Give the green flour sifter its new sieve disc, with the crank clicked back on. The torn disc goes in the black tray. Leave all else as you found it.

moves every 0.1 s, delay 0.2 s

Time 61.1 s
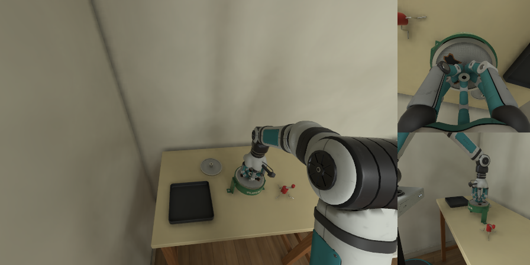C538 R564661377500600500413500549016t500485646i515496646m510514647r491513646l486495646e557546288

R460482488t500516490i479506486m486481485r512481485l521510485
R454492487t500518489i477506484m484478483r514479483l523511483
R452500486t500519488i475507482m483476481r516476481l526511481
R452506486t500520487i473508481m482475479r516476479l527512480
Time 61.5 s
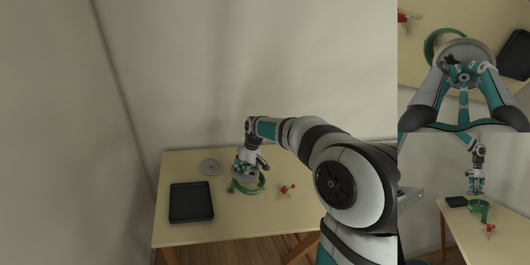C538 R551648374500600500413500549016t500485646i515496646m510514647r491513646l486495647e553542281

R452509486
R452511486
R453511486
R453513486
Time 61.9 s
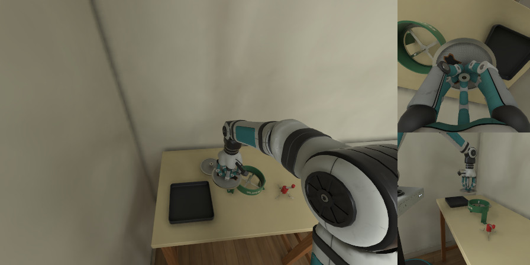C538 R530651368501600500413500549015t500486646i515496646m510514647r491512646l486495646e548541279

R454515487
R456518487
R457523488
R463528489
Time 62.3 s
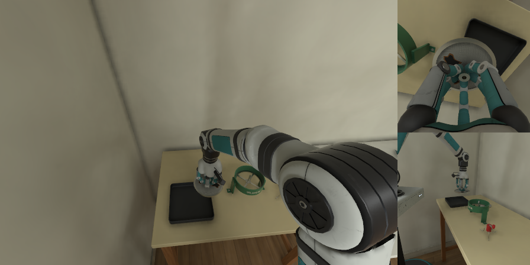C538 R507658362501600500413500549015t500486646i515496646m510514647r491512646l486495646e539544281

R471533491
R481531494
R490524496
R497515497
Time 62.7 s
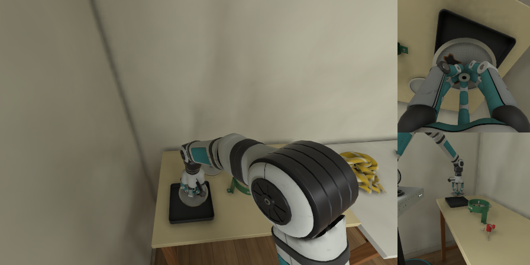C538 R493670358501600500413501549015t500486646i515496646m510514647r491512646l486495646e532547285

R500508498i473507480r516475479l526513480
R501504499
hold
hold
